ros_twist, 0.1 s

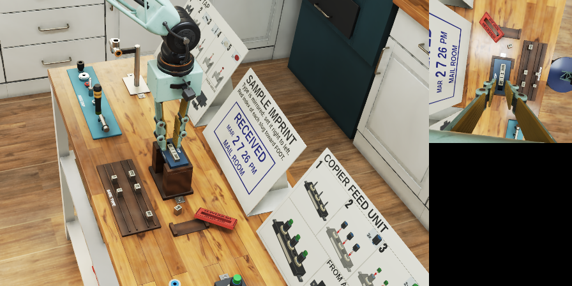R 876 23 142, 0 1 -100, -100 -1 0, 28. Camera 436 -1068 1160, 35 67 -65, 92 -38 10

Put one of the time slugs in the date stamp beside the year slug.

twist: {linear: {x: 0.000, y: 0.000, z: 0.025}, angular: {x: 0.00, y: 0.00, z: 0.00}}
gripper: {position: 0.028}
